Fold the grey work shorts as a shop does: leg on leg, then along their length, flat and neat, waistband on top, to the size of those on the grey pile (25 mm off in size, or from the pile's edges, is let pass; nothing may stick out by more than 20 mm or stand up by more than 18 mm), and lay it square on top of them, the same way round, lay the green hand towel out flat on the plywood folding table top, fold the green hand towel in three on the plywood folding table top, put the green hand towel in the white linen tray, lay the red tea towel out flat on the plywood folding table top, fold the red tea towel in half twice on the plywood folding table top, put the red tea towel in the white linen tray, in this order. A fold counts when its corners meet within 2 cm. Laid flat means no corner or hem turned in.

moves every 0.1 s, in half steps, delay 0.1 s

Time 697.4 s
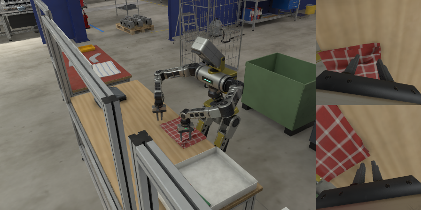C530 R490783669500600499401500488019e493718741 L537784603500600500401500487050e595702570

R501490498500534500505 L498492489500534500500
R501490498500534500500 L498492489500534500500
R501492498500534500500 L499492487500534500495
R501492498500534500500 L499492487500534500500
R502492497500534500505 L497492486500534500500
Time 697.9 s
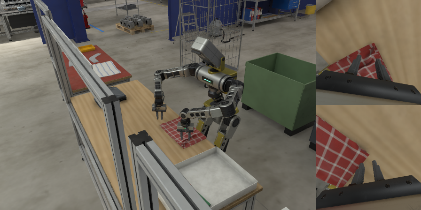C530 R490781669500600499402500521024e493718741 L536781600500600500402500521041e596701569

R502492497500534500500 L499490484500534500500
R501492498500534500500 L499490484500534500497
R503492499500534500500 L497492483500534500500
R504492498501534498505 L498492482500534500500
R502492497500534500500 L498492482500534500500
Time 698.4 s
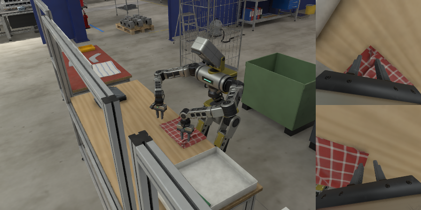C530 R491779668500600499414500552029e493718741 L536779596500600500414500551038e598700568

R502492497500530500500 L497492483500532500500
R501496498500518500500 L498496489500520500500
R500498500500506500500 L499500497500506500497
R500500500
L500500500
